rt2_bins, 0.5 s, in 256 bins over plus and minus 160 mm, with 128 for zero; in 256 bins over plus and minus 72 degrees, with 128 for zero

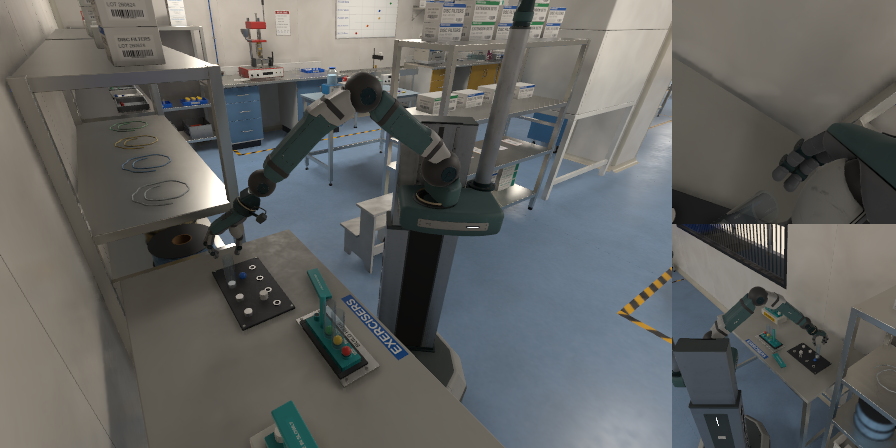R 290 -614 988, 2 -5 -100, 33 -94 5, 43, tips 15 18 125, 24 76 125, 6 76 125. Base. Camera 1084 -212 1587, -85 -9 -52, -11 99 1

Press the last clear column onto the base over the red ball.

0 128 128 82 128 128 128 140 128 128 128 128 128 128 128 128 128 128 128 128
